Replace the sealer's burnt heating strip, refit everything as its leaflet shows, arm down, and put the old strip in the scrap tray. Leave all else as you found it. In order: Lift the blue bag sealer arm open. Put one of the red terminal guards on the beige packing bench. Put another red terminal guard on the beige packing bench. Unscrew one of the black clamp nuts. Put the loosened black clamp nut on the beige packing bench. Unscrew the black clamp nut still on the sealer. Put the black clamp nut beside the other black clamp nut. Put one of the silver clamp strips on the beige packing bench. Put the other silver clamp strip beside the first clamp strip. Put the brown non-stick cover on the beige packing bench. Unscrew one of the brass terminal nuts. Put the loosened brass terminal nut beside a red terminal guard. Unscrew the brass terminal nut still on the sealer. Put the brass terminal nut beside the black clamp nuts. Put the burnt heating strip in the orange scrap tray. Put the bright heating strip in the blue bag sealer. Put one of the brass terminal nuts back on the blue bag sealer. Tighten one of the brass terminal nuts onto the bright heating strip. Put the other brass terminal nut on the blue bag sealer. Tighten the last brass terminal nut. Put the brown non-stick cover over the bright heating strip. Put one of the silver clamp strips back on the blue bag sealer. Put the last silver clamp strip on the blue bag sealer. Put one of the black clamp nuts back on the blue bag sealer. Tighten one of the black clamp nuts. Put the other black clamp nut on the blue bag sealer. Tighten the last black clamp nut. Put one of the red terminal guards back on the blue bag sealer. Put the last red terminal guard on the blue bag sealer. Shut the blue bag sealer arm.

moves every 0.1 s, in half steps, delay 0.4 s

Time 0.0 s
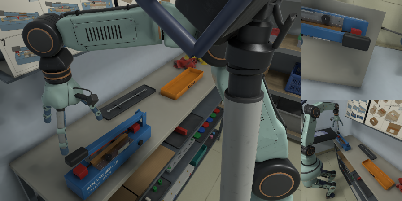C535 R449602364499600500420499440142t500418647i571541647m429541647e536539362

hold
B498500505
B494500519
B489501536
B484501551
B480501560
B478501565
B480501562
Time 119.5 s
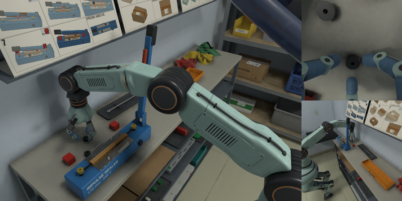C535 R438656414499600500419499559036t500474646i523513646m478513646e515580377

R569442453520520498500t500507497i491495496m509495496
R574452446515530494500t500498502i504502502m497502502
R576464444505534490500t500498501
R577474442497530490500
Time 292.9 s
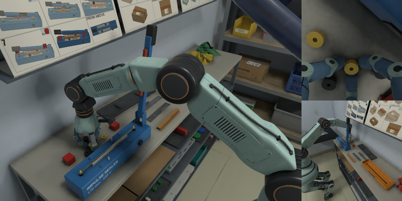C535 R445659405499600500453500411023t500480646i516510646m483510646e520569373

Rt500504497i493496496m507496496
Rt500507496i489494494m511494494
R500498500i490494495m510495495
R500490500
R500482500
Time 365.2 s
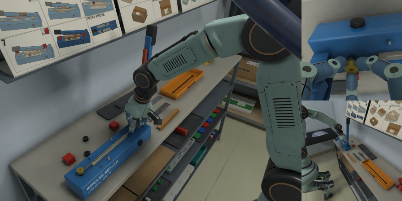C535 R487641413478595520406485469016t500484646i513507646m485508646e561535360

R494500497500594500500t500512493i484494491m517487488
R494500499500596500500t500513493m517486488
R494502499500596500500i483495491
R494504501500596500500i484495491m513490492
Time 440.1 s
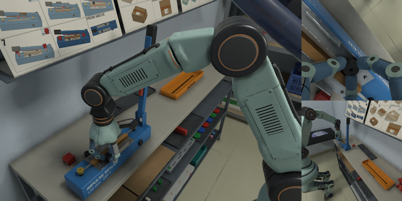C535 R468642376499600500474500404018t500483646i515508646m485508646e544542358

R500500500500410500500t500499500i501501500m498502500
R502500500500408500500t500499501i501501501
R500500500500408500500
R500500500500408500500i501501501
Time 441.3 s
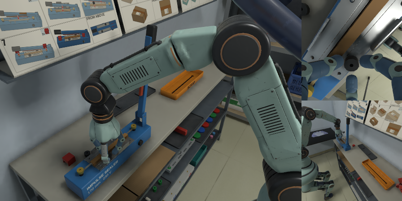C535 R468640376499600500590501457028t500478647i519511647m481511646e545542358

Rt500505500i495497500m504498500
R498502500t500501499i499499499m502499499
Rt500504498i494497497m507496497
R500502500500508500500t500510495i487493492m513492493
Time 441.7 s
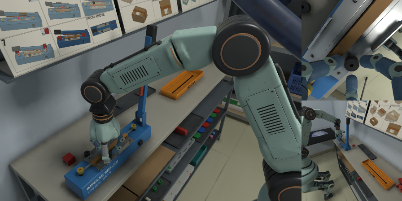C535 R468640376499600500591501458027t500478647i518511647m482511646e545542358

R500500500500550500500t500515493i481489488m518489489
R500500500500594500500i482490489
R500500500500614500500t500512494i483491490m516491490
R500504500500616500500t500506497i490495495m509496495
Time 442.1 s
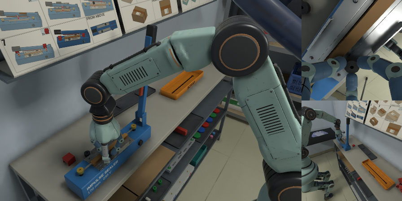C535 R468641376499600500591501458018t500483646i515508646m485509646e545542358

R500506500500618500500i489495495m511496495
R500506500500616500500t500505498i488494494m512495494
R500506500500618500500t500506497i487493493m513494493
R500506500498618500500t500507496i486493492m514494492
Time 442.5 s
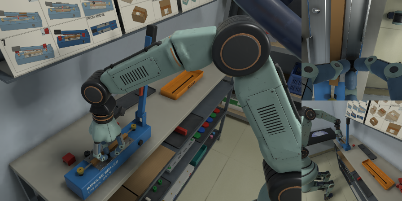C535 R468641376499600500543501410009t500489644i512506644m488505644e545542358

R500506500498618500500
R500506500500618500500
R500506500500618500500
R502506500498618500500
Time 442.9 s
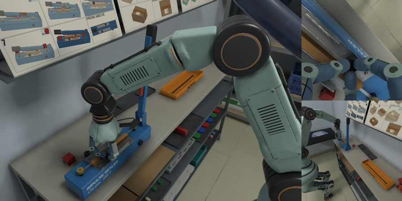C535 R468641376499600501457500410009t500488644i512506644m488505644e545542357

R502506500498618500500
R500506498500618500500
R500506498500618498500
R500506498500618500500
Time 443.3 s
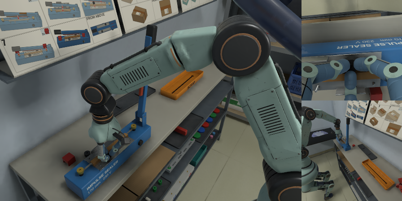C535 R468641376499600501403499477009t500488644i512506644m488505644e545542357

R500506498500618500500
R500506498500618500500
R500506498498618500500
R500506498500618500500
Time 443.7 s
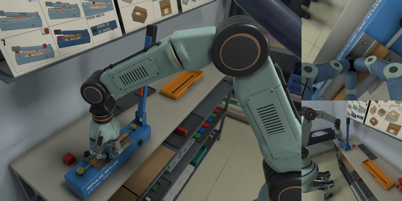C535 R468641376499600501420499561009t500488644i512506644m488505644e545542358

R500506498500618500500
R498506498500618500500
R498506498500618500500
R498506498500616500500
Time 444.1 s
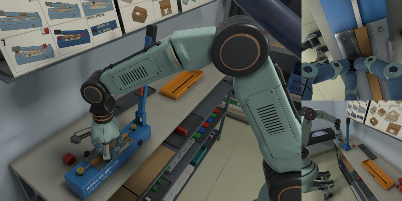C535 R468641376499600501497499600009t500488644i512506644m488505644e545542358

R498506500500618500500
R498506500500612500500
R498506500500568500500
hold
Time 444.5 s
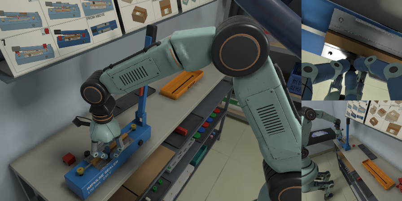C535 R468641376500600501575500566009t500488643i512506644m488505644e544542358

R498506500500504500500
hold
hold
R498504500t500508496
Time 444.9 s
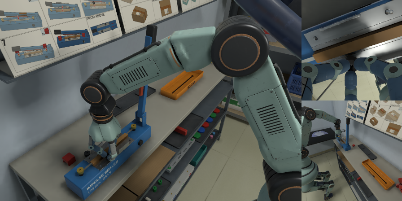C535 R468641376500600500600500508009t500488643i512506644m488505644e544542358

R498500500t500504498i490495495m510496495
Rt500496501i500501499m500502499
R498498500500490502500t500490503i507505502m494505502
R498498500500450502500t500489503i508506502m492506502
R500498500500406500500t500491503i508505503
R500500500500386500500t500497501i504502501
R500500500500382500500m499501500
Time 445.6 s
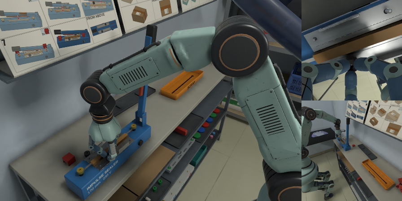C535 R468641376500600500600500507009t500488643i512506645m488505645e544542358

R502500500500382500500
R500500500500382500500
R500500500500384500500
R500500500500382500500
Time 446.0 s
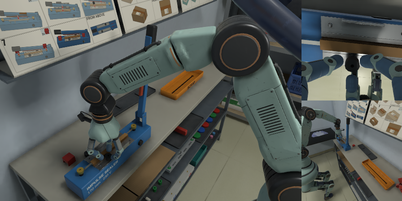C535 R468640376499600500579500561029t500477647i519511647m481511646e545542358

R500500500500382500500
R500500500500382498500
R500500500500382498500
R500500500500382500500
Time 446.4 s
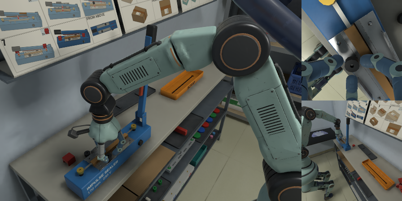C535 R468640376499600501503499600029t500478647i520511647m481511646e545542357

R500500500500382500500
R500500500500384500500
R500502500500384500500
R500500500500384500500
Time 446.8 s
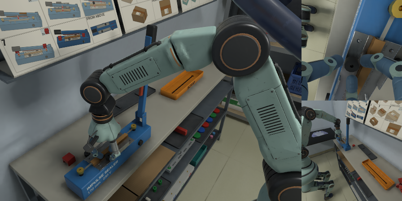C535 R468640376500600501424499565029t500478647i520511647m481511646e545542357

R500500500500384498500
R500500500500382498500
R500500500500380500500
R500500500500380500500
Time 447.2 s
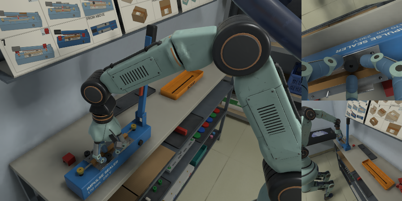C535 R468640376499600501402499482029t500478647i520511647m481511646e545541357

R500500500500382500500
R500500500500382500500
R500500500500382500500
R500500500500384500500
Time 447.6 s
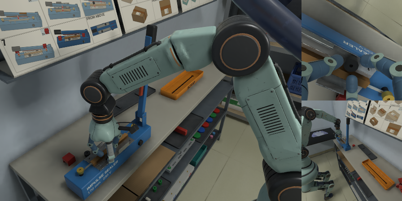C535 R468640376499600500452500412029t500478647i520511647m481511646e545542358

R500500500500382500500
R500500500500390500500
R500500500500430500500
hold
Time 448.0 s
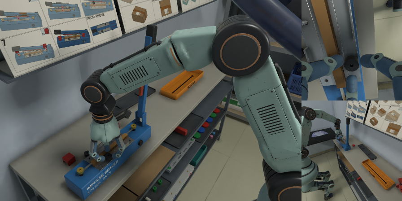C535 R468640376499600500538500407029t500478647i520511647m481511646e545542358

hold
hold
R500504500500500500500t500506500i496498500m503498500
R500508500
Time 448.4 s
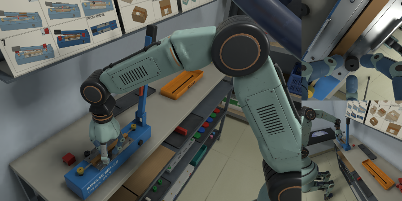C535 R468640376499600500590501457029t500478647i520511647m481511646e545542358

Rt500506500i496498500m503498500
Rt500504500i495498500m504498500
Ri499499500
R500504500500508500500t500503498i496498498m503498499
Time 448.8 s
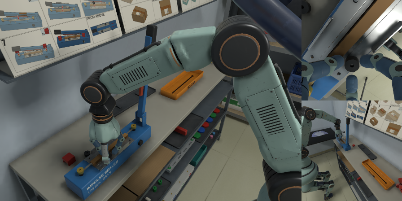C535 R468641376499600500591501458025t500480647i518510647m482511646e545542358

R500504500500550500500t500506497i493495496m505497497
R502504500500594500500t500507497i491495496m506496497
R502502500500612500500
R500502500500616500500
R500502500498618500500i493497497
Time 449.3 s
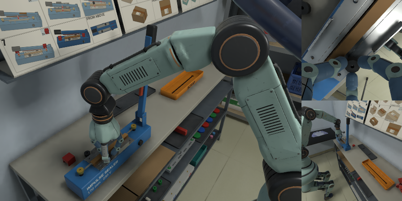C535 R468641376499600500590501456018t500484647i516509647m485509647e545542358

R500502498498620500500
R500502498500620500500
R500502498500618498500
R500502498500618500500
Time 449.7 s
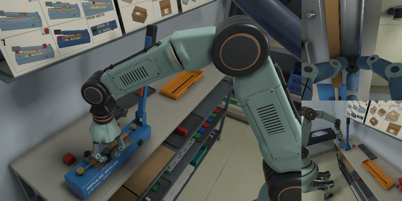C535 R468641376499600501534501406016t500485647i515508646m486509646e545542358

R500502498500618500500
R500502498500618500500
R498502500500618500500
R498502500500618502500
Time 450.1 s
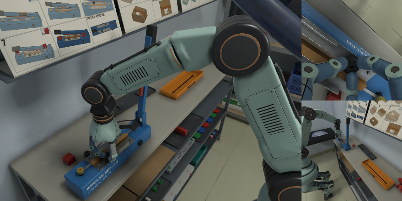C535 R468641376499600501448500415016t500485647i515508646m486508646e545542358

R498502500500618502500
R498502500500616500500
R498502500500618500500
R498502500500618502500
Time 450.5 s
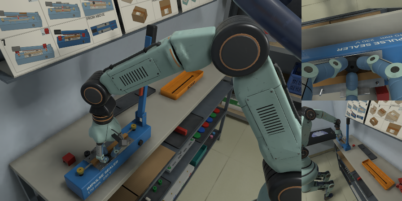C535 R468641376500600501401500487016t500485647i515508646m486508646e545542358

R498502500500620502500
R498502500500620500500
R498502500500618500500
R498502500500618502500
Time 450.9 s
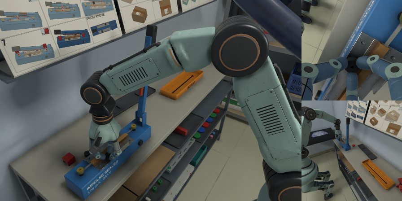C535 R468641376500600501427499568016t500485647i514508646m486508646e544542358

R500502502500618502500i494495497m505495497
R500502502500616500500
R500502500500618500500
R500502500500618500500
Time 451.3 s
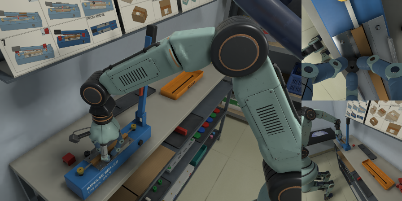C535 R468641376500600501507499600016t500485647i514509646m486509646e544542358

R500502500500610500500
R500502500500568500500
R500502500500524500500
hold
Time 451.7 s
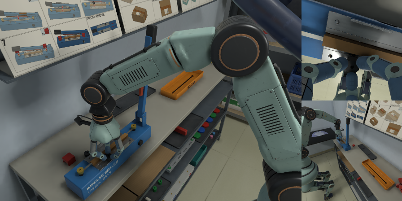C535 R468641376499600500582501557016t500485647i515508646m486508646e545542358

Ri492497497m504496498
Rt500505498i494497497m503497498
R500500500t500502499i498499499m501499499
R500498500t500499500i501500500m499501500
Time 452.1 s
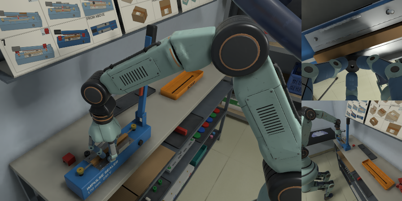C535 R468641376499600500600501507016t500485647i515508646m486508646e545542358

R500496500t500497500i503501500m497502500
R500496500500492500500t500495500i504502500m496503500
R500498500500450500500m497502500
R500498500500406500500t500496500i502501500m498501501
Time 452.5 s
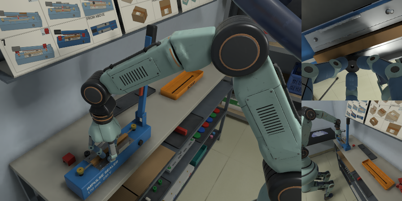C535 R468641376499600500600501507016t500485647i515508647m486508645e545542358

R500500500500386500500i500501500
R500500500500384500500m499500501
R500500502500382500500
R500500502500382500500
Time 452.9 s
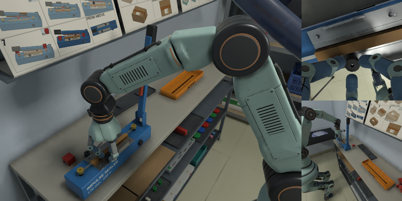C535 R468640376499600500597501523024t500480647i519510647m483510645e545542358

R500500500500382500500
R500500500500384500500
R500500500500382500500
R500500500500382500500
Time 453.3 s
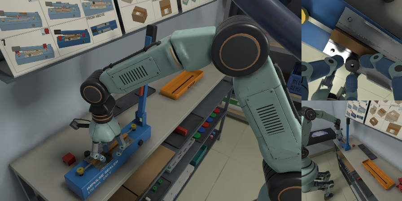C535 R468640376499600500545500589027t500478647i519511647m482510646e545542358

R500500500500382500500
R500500500500384500500
R500500500500382500500
R500500500500382500500
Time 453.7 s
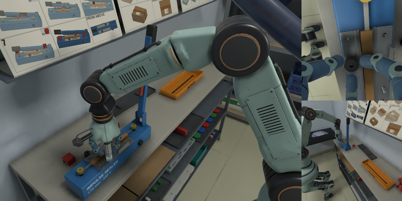C535 R468640376499600501459499591027t500478647i519511647m481510646e545542358

R500500500500384500500
R500500500500384500500
R500500500500384500500
R500500500500382500500
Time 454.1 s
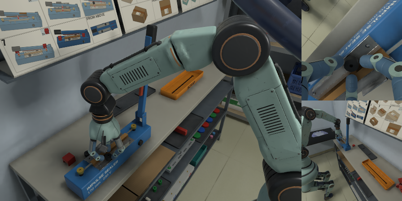C535 R468640376499600501403499525027t500478647i519511647m481510646e545542358

R500500500500382500500
R500500500500384500500
R500500500500382500500
R500500500502382500500
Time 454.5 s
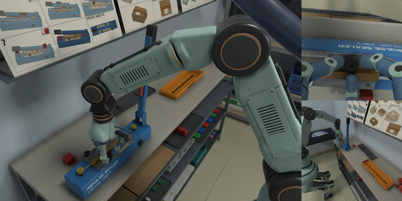C535 R468640376499600500419499442027t500478647i519511647m481510646e545542358

R500500500502382500500
R500500500500384500500
R500500500500382500500
R500500500500390500500
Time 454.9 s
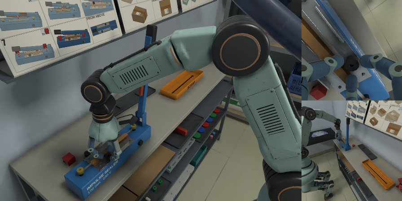C535 R468640376499600500494500400027t500478647i519511647m481510646e545542358

R500500500500432500500
R500500500500476500500
hold
hold
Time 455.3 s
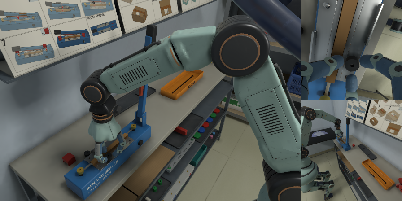C535 R468640376499600500574501433027t500478647i519511647m481510646e545542358

R500504500t500505500i495497500m504498500
R500508500
Rt500505500m504498500
Rt500501499i498499499m501499499
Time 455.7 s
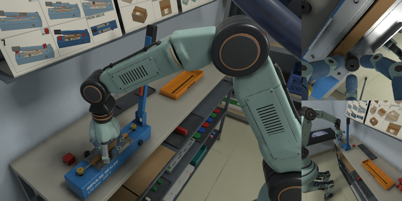C535 R468640376499600500591501459027t500478647i519511647m481510646e545542358

Rt500504498i493496496m506497497
R500504500500508500500
R500502500500550500500t500505498i493496496m506497497
R500502500500594500500i493496497
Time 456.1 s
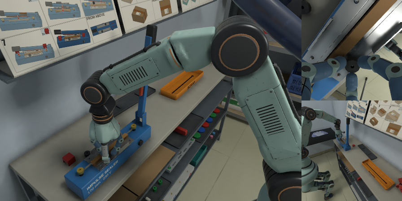C535 R468641376499600500591501459019t500483647i516509647m485509647e544542358

R500502500500614500500
R500502500500618500500i493498498m505496498
R500502500500618500500i493498497
R500502500500616500500
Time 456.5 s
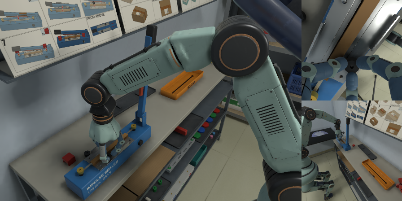C535 R468641376499600500578501437016t500484646i515508646m486508645e545542358

R498502500500618500500
R498502500500618500500
R500502500500618500500
R500502500500618500500
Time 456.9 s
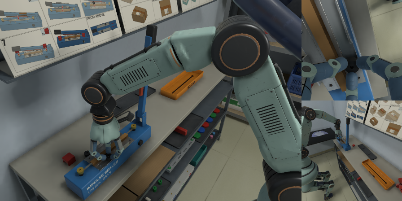C535 R468641376499600500500500400016t500484646i515508646m486508646e545542358

R500502500500618500500
R500502500500616500500
R500502500500618500500
R500502500500618500500
